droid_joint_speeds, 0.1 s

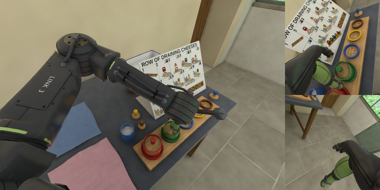R joints -44 40 92 114 87 -99 -26, 156 -569 190, 0 0 -100, 100 0 0, 96, tips 15 -12 123, 21 106 124, 4 106 125, -13 107 122, -28 104 102. L joints 99 15 -104 117 58 -89 114, 422 -5 138, 0 0 -100, -99 -15 0, 88, tips 15 5 124, 24 -98 125, 7 -98 126, -10 -40 66, -21 -39 60. Torso joints 403. Base. Head 18 45. Camera 98 22 575, 67 22 -71, 31 -95 0

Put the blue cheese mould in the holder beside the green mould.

[0.00, 0.00, 0.01, 0.01, 0.01, -0.01, 0.01, 0.00, 0.000, 0.000, 0.000, 0.000, 0.000, 0.000, 0.000, 0.000, 0.000, 0.000, 0.000, 0.000, 0.000, 0.000, 0.000, 0.14, 0.15, -0.11, 0.17, 0.11, -0.05, 0.25, 0.09, 0.000, 0.000, 0.000, 0.000, 0.000, 0.000, 0.000, 0.000, 0.000, 0.000, 0.000, 0.000, 0.000, 0.000, 0.000, -0.001, 0.000, 0.000, 0.00, 0.00, 0.00]
